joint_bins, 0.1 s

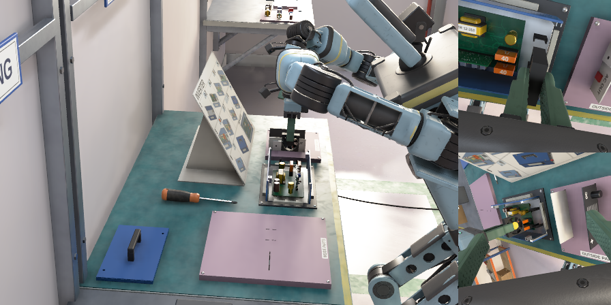R joints 65 70 -10 114 -65 80 42, 461 -304 177, 24 72 -65, 0 -67 -74, 110. L joints 141 -1 -100 90 -70 81 86, 432 -85 105, 0 0 -100, -2 -100 0, 14. Torso joints 350. Base. Camera 482 1750 877, 6 -91 -41, -100 -8 3

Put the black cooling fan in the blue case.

127 129 129 128 129 128 127 255 127 127 127 128 127 127 129 0 128 128 128 128
